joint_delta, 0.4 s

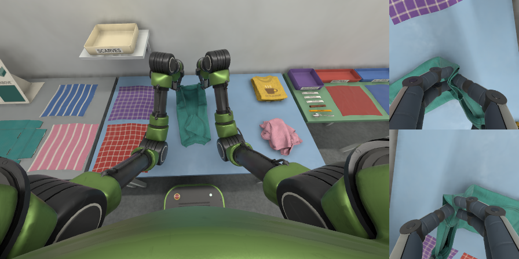R joints -14 31 106 6 -87 168, 659 -74 933, 19 0 -98, -88 -44 -17, 0, tips 0 -8 143, 12 8 144, -12 9 145. L joints -16 31 107 5 -89 167, 651 63 934, 19 2 -98, 87 -47 15, 0, tips 0 6 143, 12 -9 145, -12 -7 144. Torso joints 477. Base. Camera 99 -3 1464, 47 -2 -88, -4 -100 0

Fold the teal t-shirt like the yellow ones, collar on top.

R498496514498493501500t500513494i500491496m500488495 L498496514498493501500t500489494i500512495m500509496 B467497500
